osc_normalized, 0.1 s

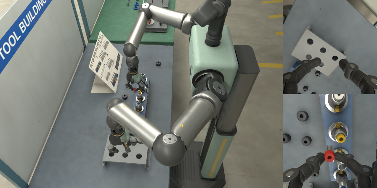R 451 -145 195, 0 1 -100, -100 5 0, 14, tips 0 -17 145, 23 87 141, 0 15 147, -23 87 141. L 453 350 315, 1 0 -100, 85 52 1, 32, tips 0 26 145, 23 -103 129, 0 -24 146, -23 -102 129. Base. Camera 259 891 1346, 9 -65 -75, -99 -9 -5

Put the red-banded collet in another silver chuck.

[-0.047, 0.125, -0.002, 0.004, 0.002, 0.010, 1.00, 0.000, 0.000, 0.000, 0.000, 0.000, 0.000, 0.000, 0.000, 0.000, 0.000, 0.000, 0.000, -0.001, 0.002, 0.000, 0.000, 0.000, 0.000, 0.49, 0.000, 0.000, 0.000, 0.000, 0.000, 0.000, 0.000, 0.000, 0.000, 0.000, 0.000, 0.000, 0.000, 0.000, 0.000]
